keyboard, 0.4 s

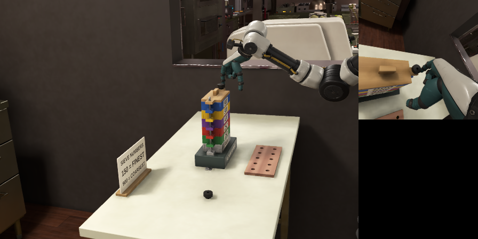R 182 349 1483, 0 100 0, -58 0 81, 54, tips 15 2 125, 13 98 124, 6 43 74, -10 40 66, -21 39 60. Base. Camera 1375, -1 31 95, 100 5 0

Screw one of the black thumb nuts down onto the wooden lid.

> a2 s20 x5 index 0 -4 1
